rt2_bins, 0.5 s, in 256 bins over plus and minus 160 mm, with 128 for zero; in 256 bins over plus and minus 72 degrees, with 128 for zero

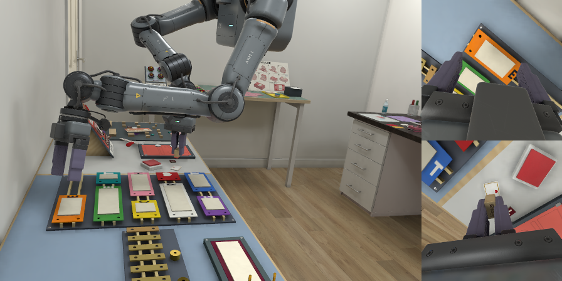R 239 80 885, 1 0 -100, 88 -48 0, 15. L 567 390 927, 13 30 -95, 45 -87 -21, 94. Base. Camera 475 1273 1276, -27 -92 -27, -96 25 10

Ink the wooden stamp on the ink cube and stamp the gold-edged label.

0 128 128 110 128 128 128 233 128 128 128 128 128 128 0 128 128 128
